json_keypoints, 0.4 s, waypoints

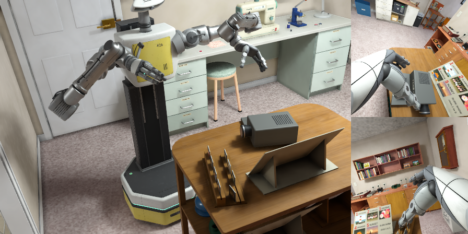R 574 -136 413, 63 62 -46, 78 -46 43, 104, tips 9 -10 133, 25 112 135, 7 113 135, -11 113 131. L 501 371 306, 73 -33 -60, -19 -94 29, 104, tips 9 10 133, 25 -112 135, 7 -113 135, -11 -113 131. Base. Camera 1734 -589 955, -79 34 -51, 43 90 -8
{"right": {"points": [498.2, -210.6, 468.3, 525.6, -107.3, 385.9, 621.6, -164.1, 439.3], "thumb": [8.8, -10.0, 133.1], "index": [24.9, 112.2, 134.9], "middle": [6.5, 112.7, 135.4], "ring": [-11.4, 113.0, 131.4]}, "left": {"points": [413.0, 410.4, 377.6, 489.3, 312.9, 323.7, 512.3, 429.1, 288.0], "thumb": [8.8, 9.9, 133.1], "index": [24.9, -112.5, 134.8], "middle": [6.5, -112.5, 135.3], "ring": [-11.4, -113.3, 131.3]}, "base": [0.0, 0.0, 0.000]}

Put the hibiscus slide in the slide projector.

{"right": {"points": [497.1, -211.7, 467.9, 524.5, -108.2, 385.7, 620.5, -165.0, 439.3]}, "left": {"points": [412.9, 409.1, 378.1, 489.3, 311.8, 324.2, 512.2, 428.0, 288.6]}, "base": [64.4, -89.8, 0.018]}
